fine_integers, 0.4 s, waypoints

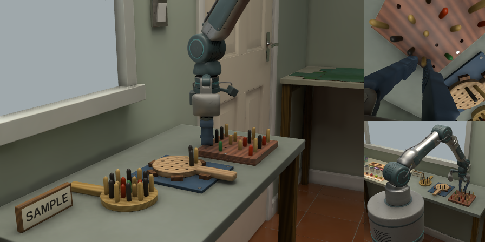R 614 -247 855, 0 0 -100, -32 95 0, 16. Base. Camera 235 839 1200, 37 -90 -25, -93 -38 -2
61434,-24650,85527,-5016,30993,35,1647,0,0,0

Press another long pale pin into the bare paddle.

61372,-24743,85449,-5011,30980,29,47,25,6,2
